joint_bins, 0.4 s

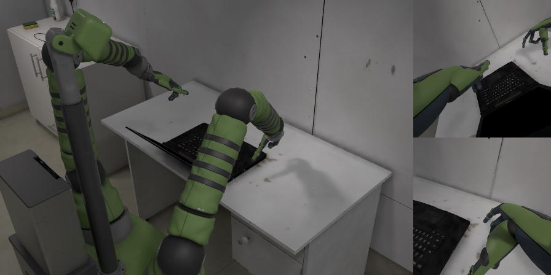R joints -34 48 -21 93 45 9 -23, 706 66 140, -5 38 -92, 99 11 -1, 85, tips 16 -28 141, 15 110 144, 6 33 81. L joints -99 23 -126 124 34 31 -52, 483 385 307, 0 0 -100, -100 -1 0, 0, tips 73 -112 91, 23 -79 122, 5 -83 130. Torso joints 403. Camera -406 -913 1158, 54 64 -54, 74 -67 -5

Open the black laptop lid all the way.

done
